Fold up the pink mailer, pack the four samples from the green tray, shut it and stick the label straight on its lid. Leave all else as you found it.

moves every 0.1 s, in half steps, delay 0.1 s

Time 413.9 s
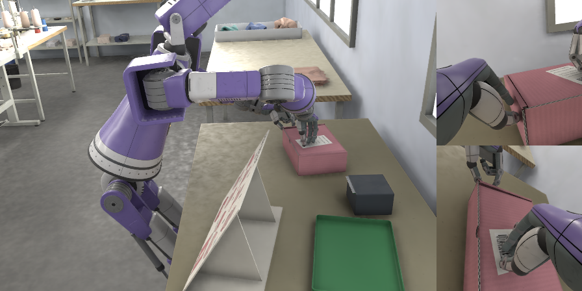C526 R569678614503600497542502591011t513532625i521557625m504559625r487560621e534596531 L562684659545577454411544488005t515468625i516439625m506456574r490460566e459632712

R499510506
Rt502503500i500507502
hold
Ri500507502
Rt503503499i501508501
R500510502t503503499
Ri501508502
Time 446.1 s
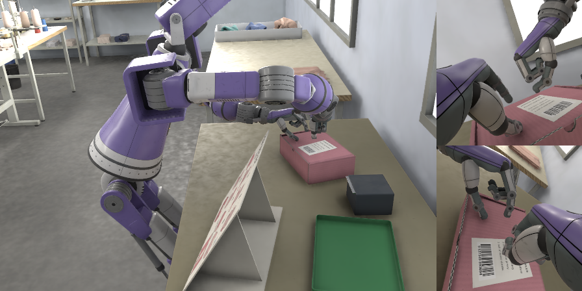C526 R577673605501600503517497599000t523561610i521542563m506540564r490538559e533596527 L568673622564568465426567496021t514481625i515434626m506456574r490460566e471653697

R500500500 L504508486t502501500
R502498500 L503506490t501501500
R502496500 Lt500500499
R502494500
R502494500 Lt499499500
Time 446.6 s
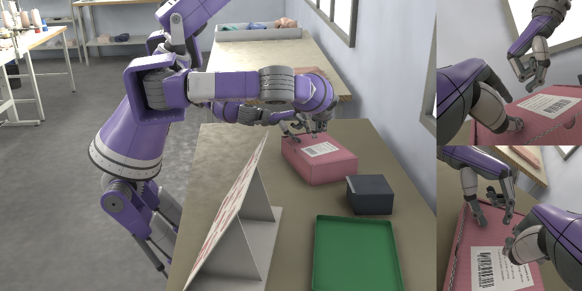C526 R577672605501600503517497599000t523561610i521542563m506540564r490538559e533596527 L569674620564568464426567496018t517478625i515434626m506456574r490460566e472655694

R504494501 Lt499498500
R502494500 Lt498498500
R502496500 Lt498497499
hold
R500500500 Lt499498500
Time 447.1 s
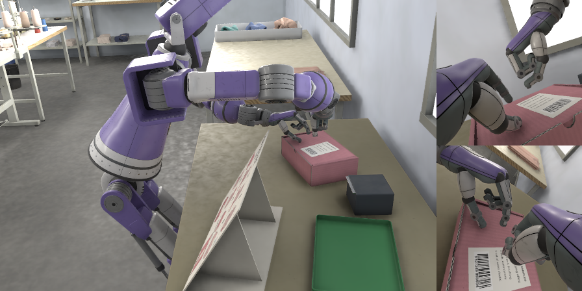C526 R578671605501600503517497599000t523561610i521542563m506540564r490538559e533595527 L569674620564568464426567496015t515475624i515434626m506456574r490460566e472655694

Lt500499500
hold
R500500498
R500502488e497496492 L500496500
R497502475500498500500e494496481 L500490500
R496502457e491502464 L500484500
R494504441500496500500e486504452 L500482500
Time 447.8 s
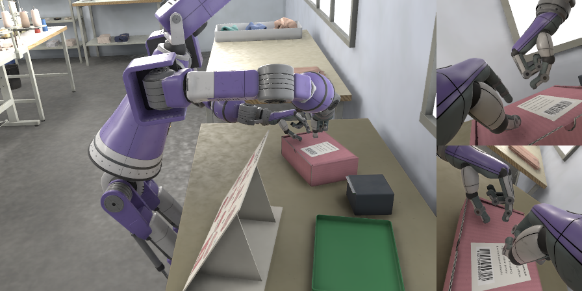C526 R578671601501600503516497599000t523561610i521542563m506540564r490538559e533594525 L569673620564568464426567496013t515473624i515434626m506456574r490460566e472655694

R495506433e485508449 L499484496
R495506435500496500500e482508451 L497490490
R495512447e485510462 L495494477500496500500
R495518461500498502500e489514474 L493500465500494500500
R497526479500498502500e495518489 L490502454500494500500
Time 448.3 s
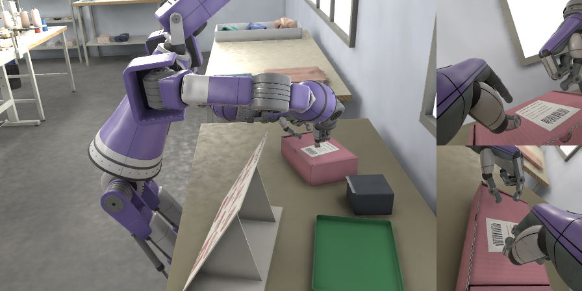C526 R576673586501600503513497599000t523561610i521542563m506540564r490538559e528596512 L568670616565568465426567495013t515473624i515434626m506456574r490460566e474655694

R501528494e502518502 L489502450500494500500
R500526500 L489500450500494500500
R500518500 L490502456500494500500
L494506469
R500504502 L496514481
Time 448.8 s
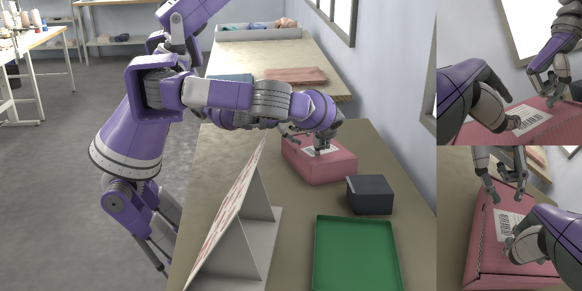C526 R576679584500600503512497599000t523561610i521542563m506540564r490538559e528600511 L565670604566568469427567491013t515473624i515434626m506456574r490460566e476664682

L497520492
L497522496e496504497
L498522500
L502518500
L502514500
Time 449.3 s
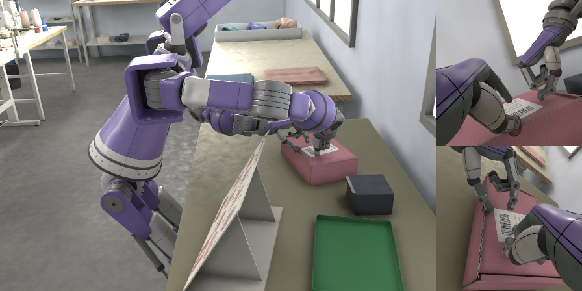C526 R576679584501600503512497599000t523561610i521542563m506540564r490538559e528601512 L565675603566568469427567491013t515472624i515434626m506456574r490460566e475666679

L500512500
Lt499504501
L502506500t498506502
Lt498507502
Lt498509502
Lt498510502
R502504500 L502508500t498511502
R502506500 L502510500t497512502
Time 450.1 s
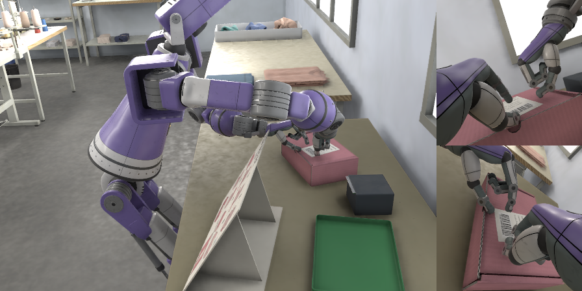C526 R576679584501600503512497599000t523561610i521542563m506540564r490538559e528601512 L565676602567568469427567491008t516468624i515434626m506456574r490460566e474666679

R500510500 L502514500
R500512502 L502518500t497513502
R502510502 L502520500t497515502
R502504502 L502520500t496517502
R499502504 Lt496519503
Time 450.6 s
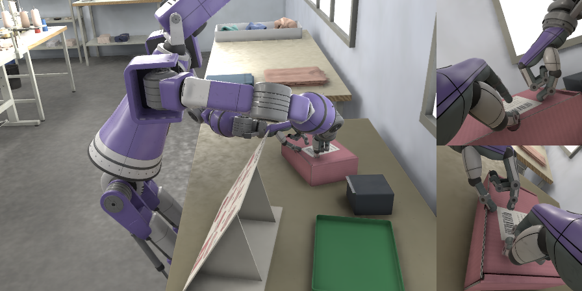C526 R576681584501600503512497599000t523561610i521542563m506540564r490538559e528602512 L564677602567567468427568491006t516466623i515434626m506456574r490460566e473666679

R499502506 Lt496521503
R499502508 Lt495523503
R499500508t501503498 Lt495525503
R499500508 Lt495527503
R501500508 Lt495528503
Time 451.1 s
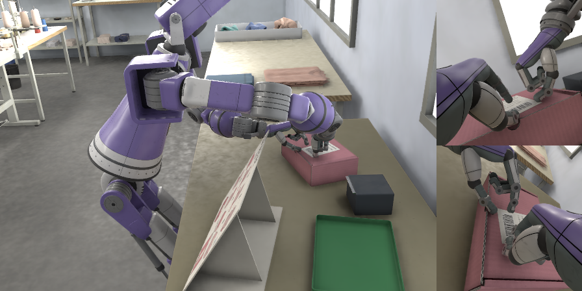C526 R575682586501600503512497599000t523561609i521542563m506540564r490538559e529602513 L564677602567567468427568491006t516466623i515434626m506456574r490460566e473666679

R501502508 Lt494529503
R501502506 Lt494531502
R499502506 Lt494532502
R499500506 Lt494532502
Lt494533501
